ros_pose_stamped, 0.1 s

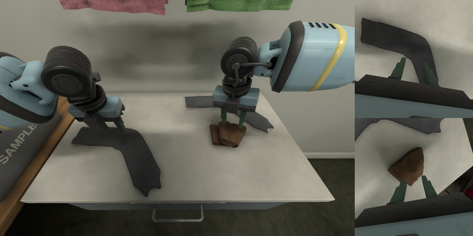R 505 -181 883, -8 -20 -98, -45 -87 22, 41. L 477 200 885, 13 0 -99, 1 -100 0, 42. Base. Head 0 48. Camera 220 0 1220, 67 0 -74, 0 -100 0
right_pose: {position: {x: 0.5051, y: -0.1809, z: 0.8834}, orientation: {x: 0.966, y: -0.234, z: -0.017, w: 0.109}}
right_gripper: {position: 0.0410}
left_pose: {position: {x: 0.4770, y: 0.2003, z: 0.8851}, orientation: {x: 0.998, y: 0.004, z: 0.067, w: 0.000}}
left_gripper: {position: 0.0424}
base: {forward: 0.0000, left: 0.0000, turn_left: 0.000}
head: {pan: 0.001, tilt: 0.838}

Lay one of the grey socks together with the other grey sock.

right_pose: {position: {x: 0.5046, y: -0.1919, z: 0.8842}, orientation: {x: 0.963, y: -0.254, z: -0.020, w: 0.087}}
left_pose: {position: {x: 0.4770, y: 0.2001, z: 0.8851}, orientation: {x: 0.998, y: 0.004, z: 0.067, w: 0.000}}
base: {forward: 0.0000, left: 0.0001, turn_left: 0.000}
